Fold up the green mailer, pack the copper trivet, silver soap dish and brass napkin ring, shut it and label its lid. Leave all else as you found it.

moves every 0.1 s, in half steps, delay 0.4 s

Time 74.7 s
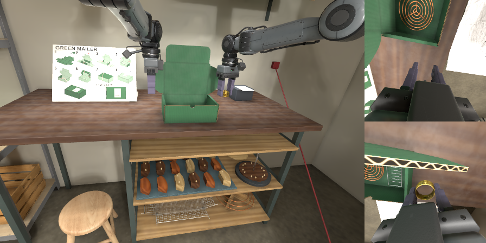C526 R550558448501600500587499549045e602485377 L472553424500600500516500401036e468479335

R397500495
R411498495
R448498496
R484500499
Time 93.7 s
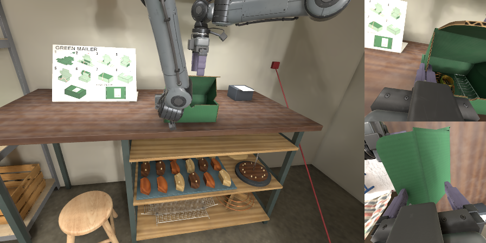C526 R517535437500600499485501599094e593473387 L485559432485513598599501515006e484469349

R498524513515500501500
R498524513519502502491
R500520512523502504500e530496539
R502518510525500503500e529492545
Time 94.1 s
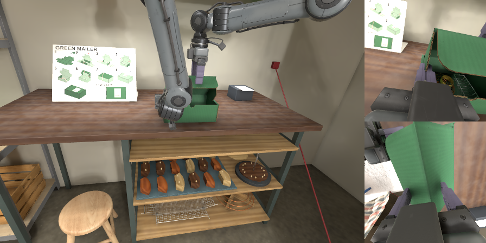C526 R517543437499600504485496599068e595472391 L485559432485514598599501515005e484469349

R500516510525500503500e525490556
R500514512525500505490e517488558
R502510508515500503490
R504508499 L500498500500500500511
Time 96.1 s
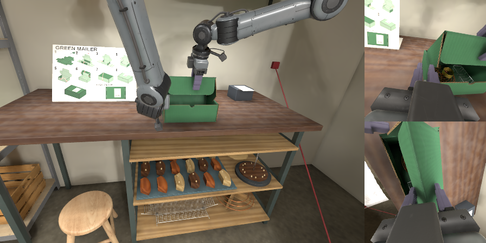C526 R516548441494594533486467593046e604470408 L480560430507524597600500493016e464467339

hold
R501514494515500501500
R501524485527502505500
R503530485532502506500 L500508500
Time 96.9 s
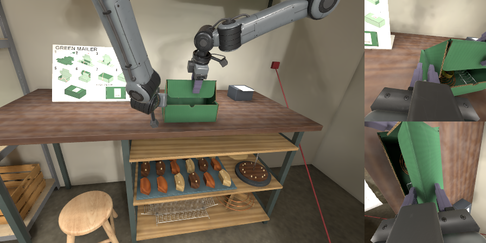C526 R517551439493589545487455588047e603468414 L480561433512526596599500487016e461467341

R502510489475500497518
R503510483464500495500
R504514477462500495500
R504516479460500495500 L496502501493504503500
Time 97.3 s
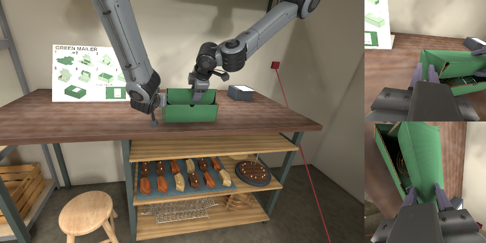C526 R517557436491578562488437577047e592468417 L480561433512526596599500487017e461467341

R504516489462500495500 L493494497485510505483
R502516491462500495500 L488482492479516506500
R500514492462500495500 L487472486473520509500
R501514494467500496500 L488470482471522508500
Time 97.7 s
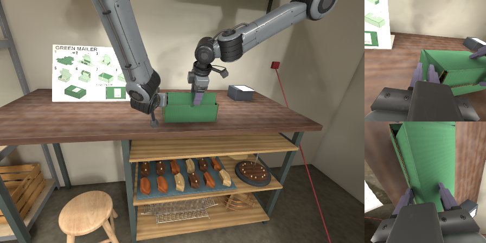C526 R517560433494591540487460590065e599469412 L480561433513527596599500487016e461467341

R501514496471500497500 L490472480473520507500
R502514498479500498500 L492478479479516506500
R502514500487500498500 L495486485486512503500e451474501
L498494492492508502500
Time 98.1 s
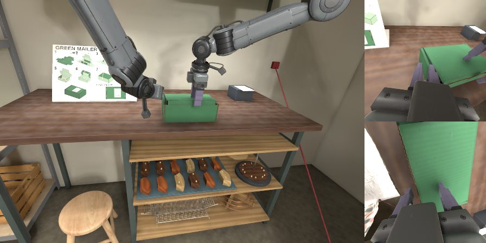C526 R518563431498599511485489598065e597472397 L477556430524546585596501472007e442459334

hold
hold
hold
hold
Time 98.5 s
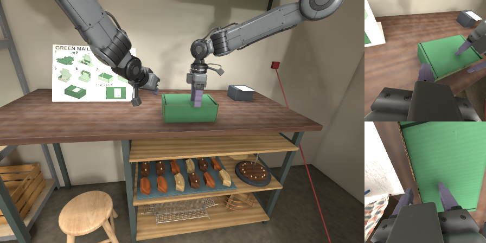C526 R518565431499600500485500599064e592472394 L476553427530557577593500464000e432454332

hold
R522462506500498500500 L503488504496504503500
R544424516503496504500 L505476507493508505500
R559420533512492510500 L508474511491508506500
R570436546520488517465 L506474511489508506500
R580454556525488522500 L506474511491510506500
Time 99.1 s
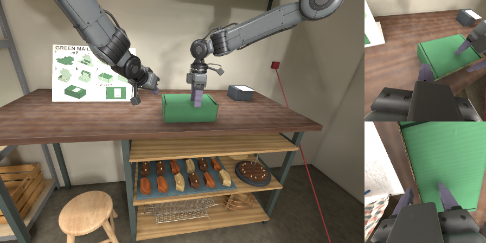C526 R518565431499600500485499599065e592472394 L476553427530557576593500463000e431453333

R584468563527488523500 L506474511491510506500
R586472567529490523500 L508474511491510506500
R584474567529492523500 L506472511491510506500
R584476565531496523500 L506472511491508506500
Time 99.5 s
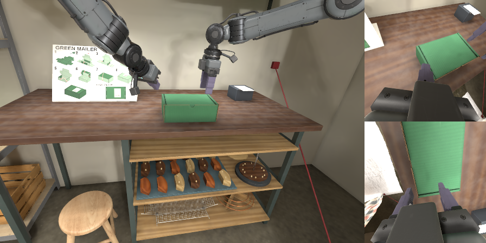C526 R532548438490599510479488597065e615469388 L477546429532564569590502456000e424450335

R584476563534500520500 L506474511491508506500
R581476560536502518500 L506474509491510506500
R576478557536504516500 L504474511491510506500
R572480555535506512500e530472478 L504474511491508506500
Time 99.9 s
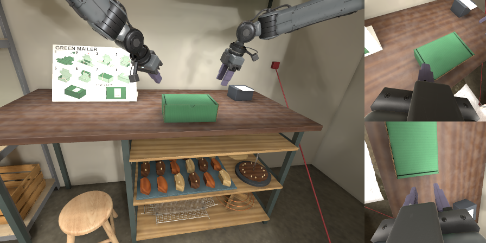C526 R549543451474593527476467591035e633462388 L479541431534570563587503450000e420448337

R569480554536508509500e518482476 L506474511491508506500
R567480550538510507500 L506474509489510508500
R564480549538512505500 L506474511489510508500
R562484545538512505500 L506474511491510506500
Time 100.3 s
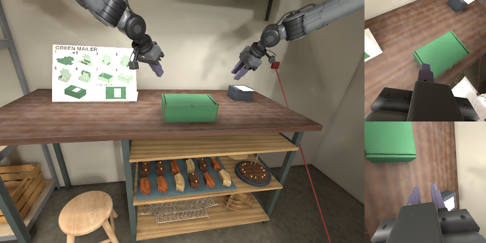C526 R567538464463578549483442579030e648451386 L480535433535575556583503444000e416446340

R559484542537512503500 L506474511491510504500
R557484542537512501500 L506472511491508506500
R555484544537512501500 L508472511491508506500
R555484542537512501500 L508474509489510506500
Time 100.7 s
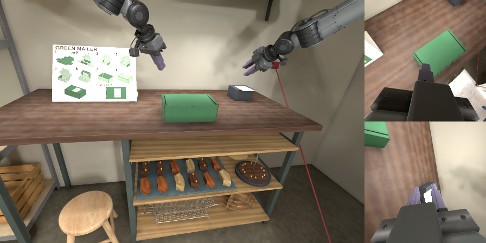C526 R582533476463559571492421561030e651448381 L481529436534581548579503439000e413445345

R553484541536512499500 L506474511489510506500
R550486537534510497500 L506476511491508506500
R541488531528508499500 L505480507493508505500
R526494517516506499500 L503488504
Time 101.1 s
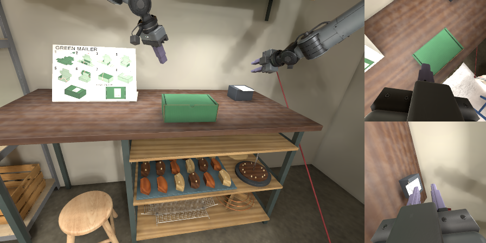C526 R595530485469536588497407537030e647452379 L483523438533586540574502433000e411446352

R507498507506502499500
hold
hold
R500502500
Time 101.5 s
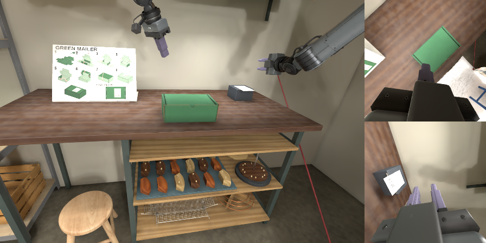C526 R605527493476513596498401513030e639458381 L484518440531590532570501428000e412448360

R500508500e502506500 L500506500e500506502
R500518500e502518500 L500518500e498518502
R500530500e502530500 L500532500e500532502
R500542500e498540500 L500542500e502540500
